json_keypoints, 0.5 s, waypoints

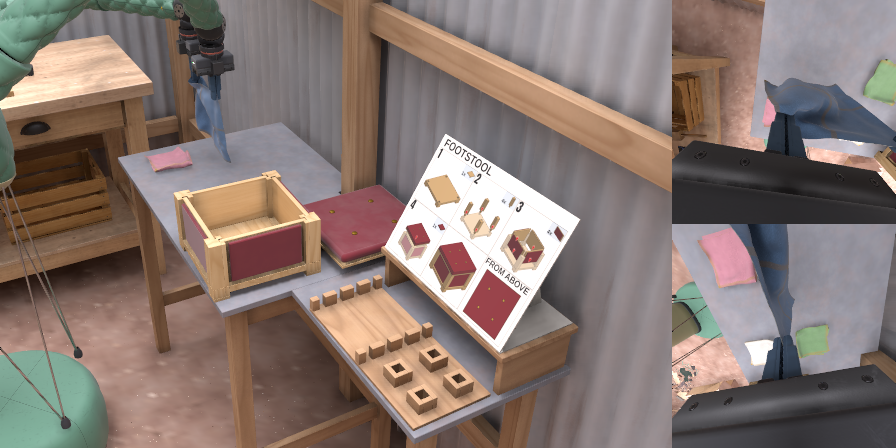R 750 10 261, 0 0 -100, 100 -2 0, 2. L 753 187 262, 0 0 -100, -2 -100 0, 2. Base. Camera 43 -1941 1103, 42 74 -53, 87 -49 1
{"right": {"points": [750.9, 10.9, 381.1, 739.5, 10.5, 261.1, 761.3, 10.1, 261.0]}, "left": {"points": [753.5, 186.5, 381.6, 753.1, 175.7, 261.6, 753.5, 197.4, 261.6]}, "base": [0.0, 0.0, 0.000]}

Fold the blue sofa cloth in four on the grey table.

{"right": {"points": [760.8, 9.5, 376.6, 747.7, 9.5, 256.9, 767.9, 9.3, 256.4]}, "left": {"points": [763.0, 187.2, 378.3, 759.4, 176.7, 258.4, 759.6, 197.4, 258.4]}, "base": [0.0, 0.5, 0.000]}
